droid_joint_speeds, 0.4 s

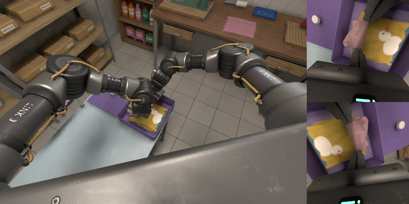R joints 67 19 -99 79 -49 -8 7, 536 -68 105, 6 36 -93, 69 66 30, 3. L joints 74 -10 -119 85 -71 -34 149, 466 -4 106, 37 9 -93, -58 -75 -30, 2. Torso joints 937. Base. Head -12 60. Camera 115 -14 796, 49 -10 -87, -21 -98 0

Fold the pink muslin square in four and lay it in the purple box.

[-0.06, 0.12, -0.09, 0.10, 0.11, -0.03, -0.03, 0.95, -0.14, -0.12, -0.02, -0.16, 0.03, -0.04, -0.01, 1.00, 0.000, 0.000, 0.000, 0.000, 0.00, 0.00]
